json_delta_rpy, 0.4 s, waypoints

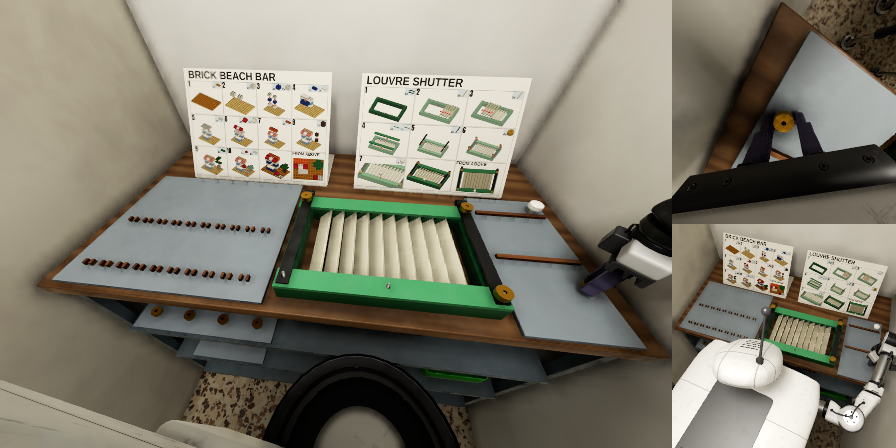R 574 -411 851, 0 0 -100, -78 63 0, 32. Base. Camera 249 18 1240, 68 16 -72, 22 -97 0

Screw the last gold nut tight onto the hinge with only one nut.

{"arm": {"position": {"x": 0.0, "y": 0.0, "z": 6.9}, "grip": 0.14}, "base": {"forward": 0.0, "left": -0.1, "turn_left": 0.0}}
